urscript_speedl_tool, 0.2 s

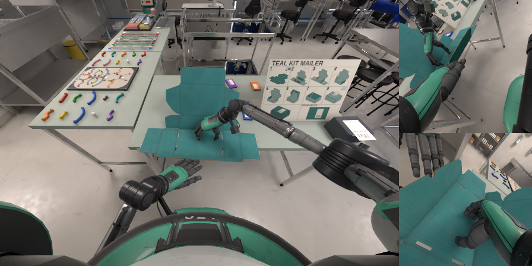R 40 544 363, -1 100 -5, -100 -1 4, 61, tips 15 10 124, 21 85 125, 3 87 125, -12 86 121, -28 87 110. L -67 538 138, 1 100 1, -65 1 -76, 30, tips 56 -104 74, 27 -143 97, 4 -154 102, -17 -143 100, -39 -120 89. Base. Head 0 50. Camera 1342, 0 81 59, 100 0 0

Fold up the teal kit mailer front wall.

speedl(in_tool([0.000, 0.000, 0.000, 0.00, 0.00, 0.00]), a=5) # right
rq_move(84) # right
set_thumb([0.000, 0.000, 0.000]) # right
set_index([0.000, 0.000, 0.000]) # right
set_middle([0.006, 0.001, 0.002]) # right
set_ring([0.000, 0.000, 0.000]) # right
set_little([0.000, 0.000, 0.000]) # right
speedl(in_tool([-0.037, -0.081, -0.086, -0.45, 0.02, -0.27]), a=5) # left
rq_move(176) # left
set_thumb([0.000, 0.000, 0.000]) # left
set_index([0.000, 0.000, 0.000]) # left
set_middle([0.000, 0.000, 0.000]) # left
set_ring([-0.001, -0.005, -0.004]) # left
set_little([0.001, -0.001, -0.008]) # left
set_base([0.000, 0.000, 0.00])
set_head([0.00, 0.00])
